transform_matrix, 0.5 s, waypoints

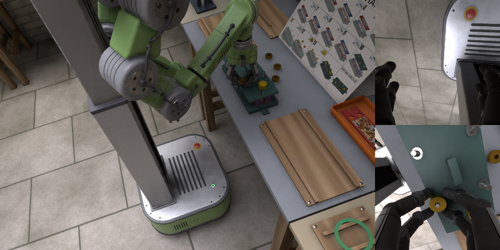R 316 -96 883, 0 0 -100, 94 -35 0, 14, tips 18 -15 147, 18 15 147, -18 15 147, -18 -14 146. L 66 215 525, -24 12 -96, -2 -99 -12, 126, tips 18 74 147, 18 -74 147, -18 -74 147, -18 74 147. Base. Camera 21 -769 1601, 7 62 -78, 94 -30 -15
right matrix: 0.348 0.938 0.002 0.316 0.938 -0.348 -0.004 -0.096 -0.003 0.003 -1.000 0.883; gripper: 0.014; thumb: 0.018 -0.015 0.147; index: 0.018 0.015 0.147; middle: -0.018 0.015 0.147; ring: -0.018 -0.014 0.146
left matrix: 0.970 -0.015 -0.244 0.066 0.015 -0.992 0.124 0.215 -0.244 -0.124 -0.962 0.525; gripper: 0.126; thumb: 0.018 0.074 0.147; index: 0.018 -0.074 0.147; middle: -0.018 -0.074 0.147; ring: -0.018 0.074 0.147
base: 0.000 0.000 0.000

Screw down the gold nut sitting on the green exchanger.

right matrix: -0.646 0.764 0.002 0.315 0.763 0.646 -0.005 -0.096 -0.005 -0.002 -1.000 0.890; gripper: 0.013; thumb: 0.019 -0.014 0.147; index: 0.018 0.015 0.146; middle: -0.018 0.016 0.146; ring: -0.018 -0.014 0.147
left matrix: 0.969 -0.016 -0.245 0.066 0.015 -0.992 0.123 0.215 -0.245 -0.123 -0.962 0.525
